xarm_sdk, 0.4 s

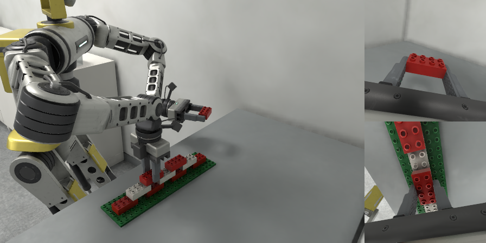R 333 -242 65, 0 0 -100, 71 -70 0, 30. L 502 26 126, 94 -35 0, -35 -94 0, 63. Base. Camera 410 -897 570, 1 89 -46, 100 -1 1
right.set_servo_cartesian([332.7, -242.1, 64.5, 179.9, -0.2, 45.2])
right.set_gripper_position(235)
left.set_servo_cartesian([502.0, 25.9, 125.7, -122.8, -89.7, -77.4])
left.set_gripper_position(488)
base.move(0.0, 0.0, 0.0)

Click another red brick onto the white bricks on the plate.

right.set_servo_cartesian([332.1, -242.9, 56.0, 179.9, -0.1, 45.1])
right.set_gripper_position(158)
left.set_servo_cartesian([502.4, 25.7, 125.3, -127.1, -89.7, -73.1])
left.set_gripper_position(410)
base.move(0.2, -0.1, 0.0)
